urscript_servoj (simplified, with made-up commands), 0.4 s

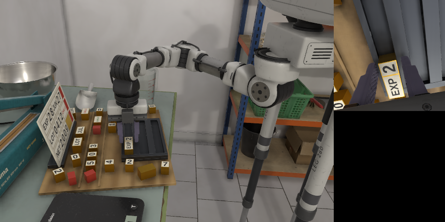R joints 58 91 -80 117 96 -98 -30, 670 2 50, -1 1 -100, -100 1 1, 35. Torso joints 569. Base. Camera 669 707 521, -14 -87 -47, -99 14 3
servoj([1.0195, 1.5965, -1.3998, 2.0425, 1.6817, -1.7054, -0.5280])
rq_move(174)
set_torso([0.569])
set_base([0.000, 0.000, 0.0000])

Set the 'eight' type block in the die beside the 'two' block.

servoj([1.0213, 1.6018, -1.4002, 2.0411, 1.6851, -1.7023, -0.5308])
set_torso([0.619])
